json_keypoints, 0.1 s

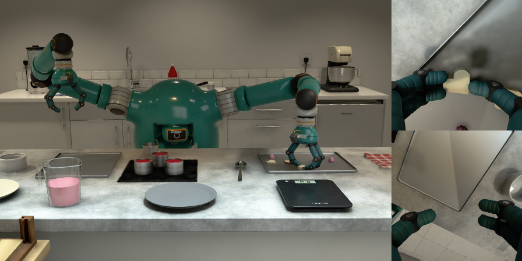R 398 -362 191, 1 1 -100, 57 -82 0, 55, tips 0 -36 135, 12 36 135, -12 36 135. L 521 463 5, 1 0 -100, -71 -70 0, 26, tips 0 23 129, 12 -19 130, -12 -20 130. Base. Camera 2003 127 448, -98 -2 -21, -2 100 -1
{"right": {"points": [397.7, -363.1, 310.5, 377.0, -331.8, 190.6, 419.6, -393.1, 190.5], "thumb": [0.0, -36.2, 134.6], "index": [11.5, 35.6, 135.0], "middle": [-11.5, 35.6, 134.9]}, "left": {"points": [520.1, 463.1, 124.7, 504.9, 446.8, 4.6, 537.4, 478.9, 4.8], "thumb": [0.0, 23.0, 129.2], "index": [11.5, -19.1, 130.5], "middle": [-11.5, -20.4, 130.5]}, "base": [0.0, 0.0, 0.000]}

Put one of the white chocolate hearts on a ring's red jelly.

{"right": {"thumb": [0.0, -36.3, 134.5], "index": [11.5, 35.5, 135.1], "middle": [-11.5, 35.5, 135.0]}, "left": {"points": [520.1, 463.1, 125.2, 506.1, 448.0, 5.1, 536.2, 477.6, 5.3], "thumb": [0.0, 21.3, 128.7], "index": [11.5, -18.2, 130.2], "middle": [-11.5, -18.9, 129.9]}, "base": [-0.2, 0.0, 0.000]}
